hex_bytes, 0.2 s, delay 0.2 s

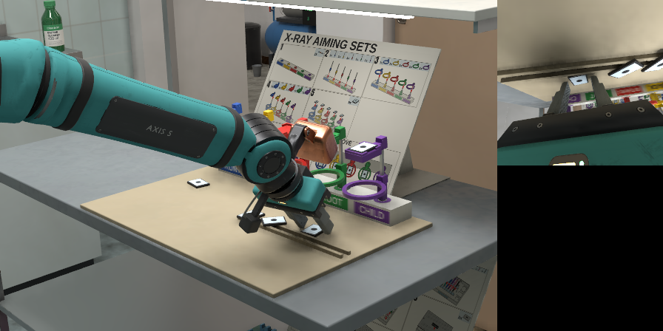R 86 520 1288, 40 76 52, -79 0 61, 41. Camera 545, -1 31 95, 100 4 0

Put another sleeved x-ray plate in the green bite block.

79F807798800800800D21
